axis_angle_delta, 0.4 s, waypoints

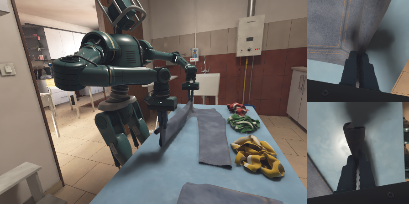R 373 -262 913, -1 0 -100, -100 0 1, 7. L 392 251 894, -1 1 -100, -100 -1 1, 7. Base. Camera 588 -808 1172, -41 88 -25, 91 40 -8

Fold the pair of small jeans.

right position: 4.6 0.0 1.5; rotation: -0.62 -0.77 -0.15 0.1; gripper: 0.5
left position: 3.2 0.0 1.2; gripper: 0.4
